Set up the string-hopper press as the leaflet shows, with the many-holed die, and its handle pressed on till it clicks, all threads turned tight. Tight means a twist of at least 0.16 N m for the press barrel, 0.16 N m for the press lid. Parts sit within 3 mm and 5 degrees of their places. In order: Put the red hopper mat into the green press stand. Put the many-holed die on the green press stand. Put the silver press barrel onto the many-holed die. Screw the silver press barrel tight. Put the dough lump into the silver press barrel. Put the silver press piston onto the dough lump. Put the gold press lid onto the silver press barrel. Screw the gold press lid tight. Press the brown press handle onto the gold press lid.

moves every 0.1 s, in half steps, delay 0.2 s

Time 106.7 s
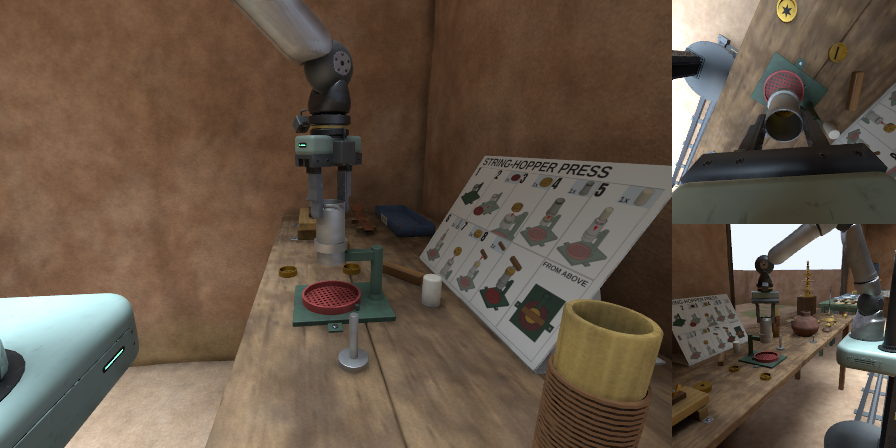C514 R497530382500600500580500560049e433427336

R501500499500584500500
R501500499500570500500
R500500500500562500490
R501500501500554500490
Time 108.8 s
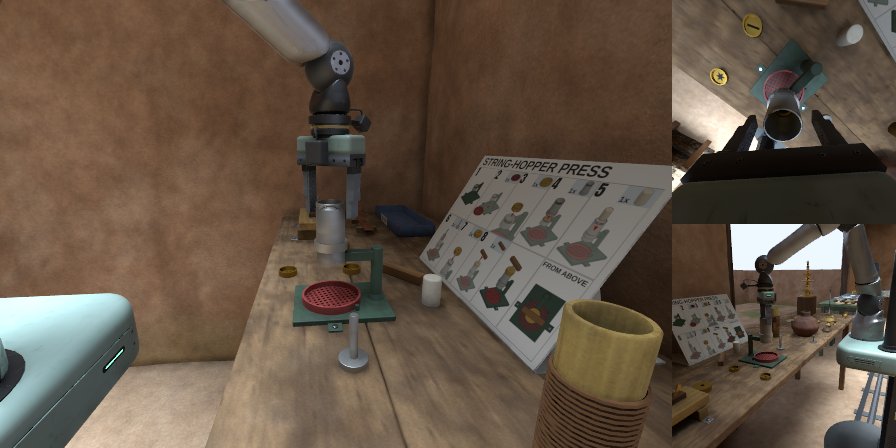C514 R497530382500600500580500439078e429428342

R504458502501498499497
R521440508515494490500
R540436512530490479496
R566464508538488474500
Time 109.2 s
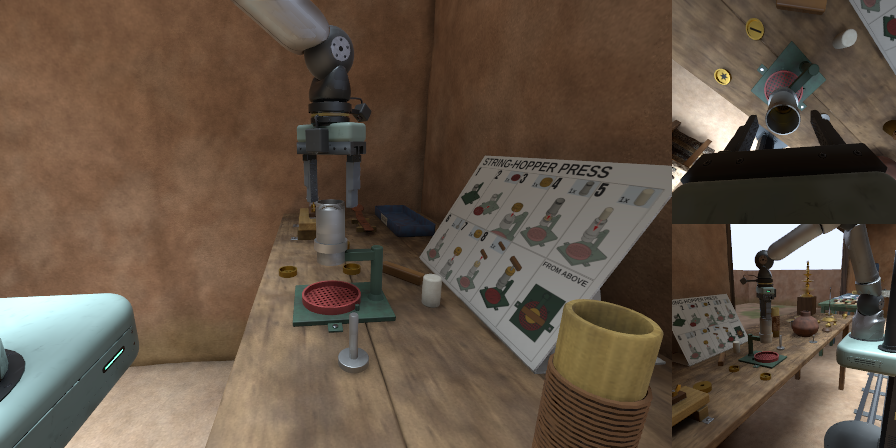C514 R498524383501600502580500440075e428427340

R585502502541488474500
R590534495535490477500
R582550486529494482497
R576562486525494486500e566522505
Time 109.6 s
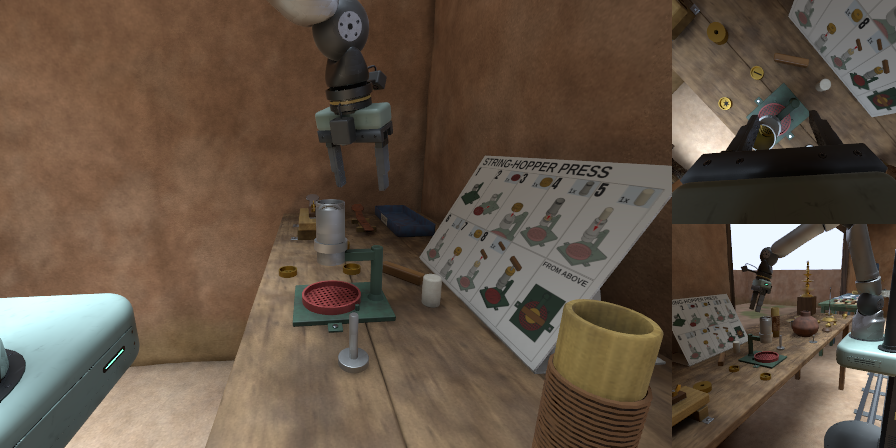C514 R514519384518594530585501448071e429424330

R572566484525494486500
R566572487526496485500
R560576486529494485495
R553580490531492483500e599548476
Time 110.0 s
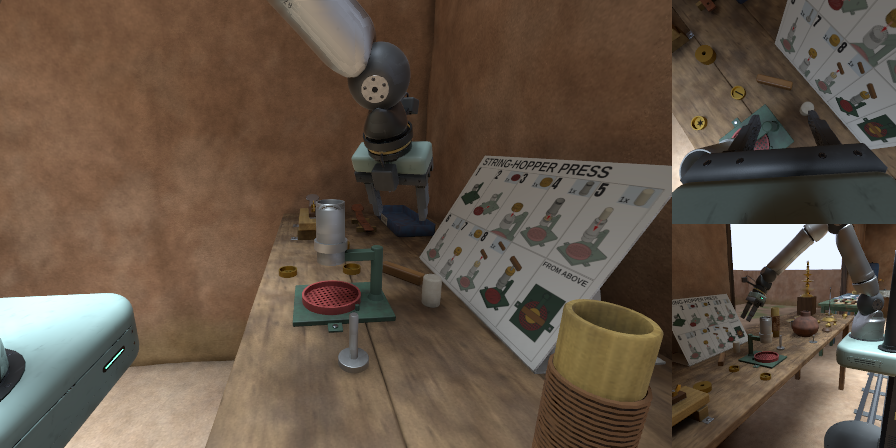C514 R530532381526583549588500452068e443428330

R547578493531494483500e596558484
R534562496526494487500
R521540497520496490500
R507520499
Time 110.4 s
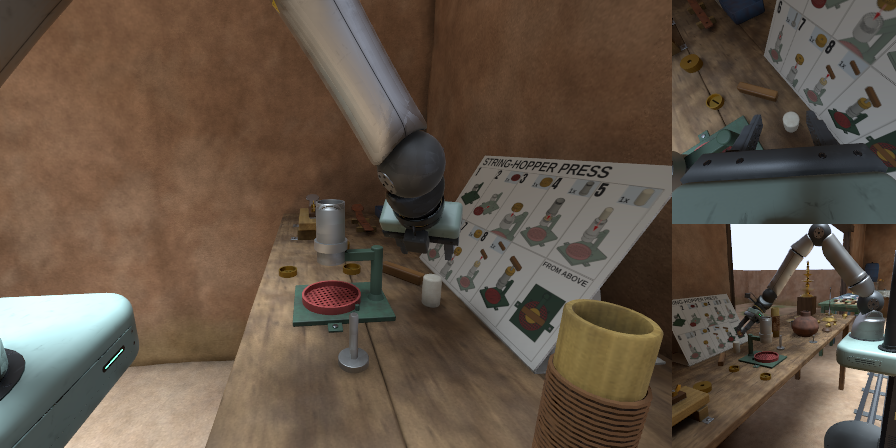C514 R541549379532567566590500456063e464438326

R501508499
hold
hold
R505512512500500500488
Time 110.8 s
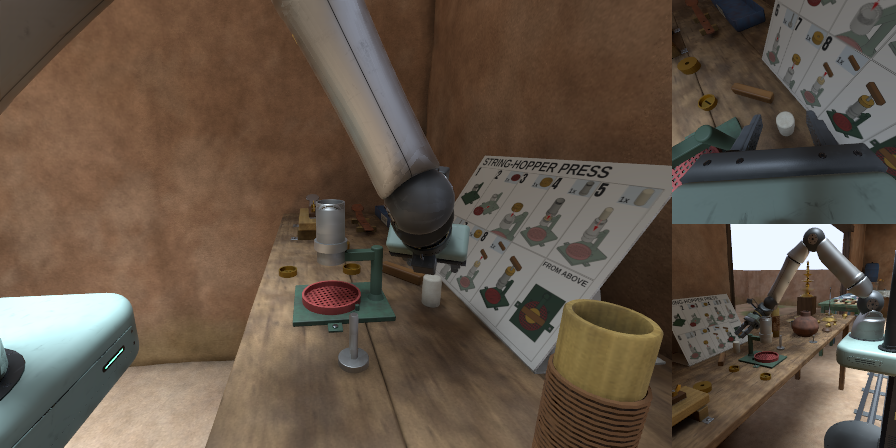C514 R543552379534562571590500457063e471443325

R510522520500500500475
R510530520
R506530513
R504522507
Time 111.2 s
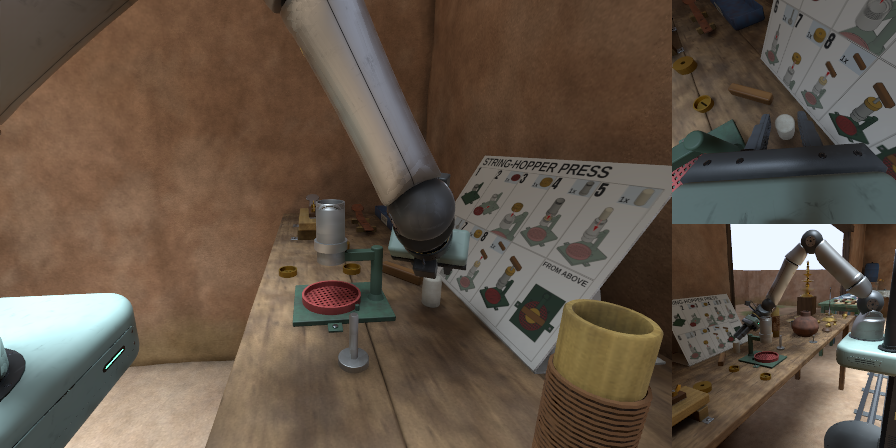C514 R544556382534562571590500457038e472445326

R500510503
hold
R500500500
hold
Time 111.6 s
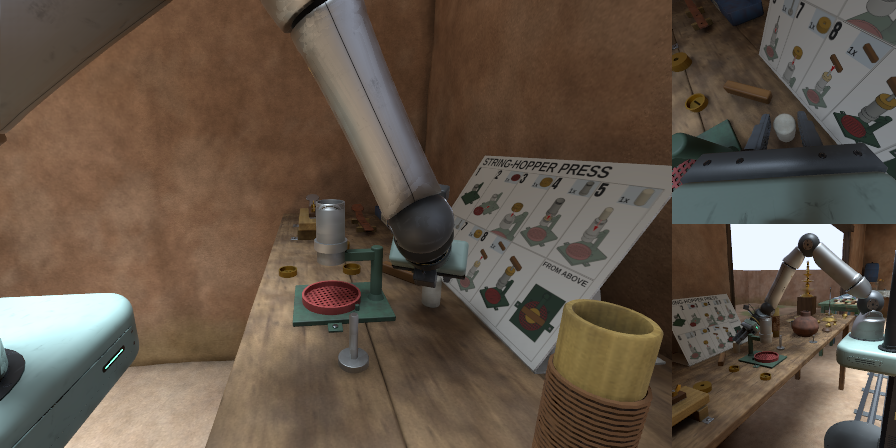C514 R545560383534562571590500457038e475449328

hold
R500500500500500500497
R500500500500500500496
hold
R500500500500500500497
hold
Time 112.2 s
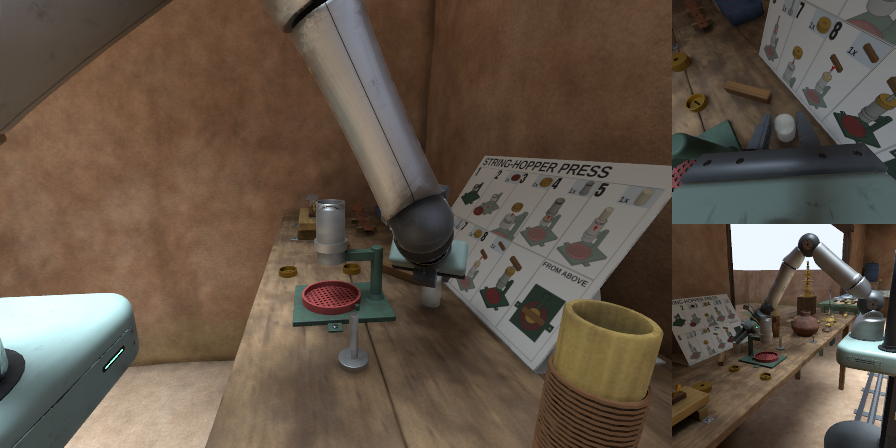C514 R545560383534562571590500457034e475449328

R500500500500500500497
hold
hold
hold
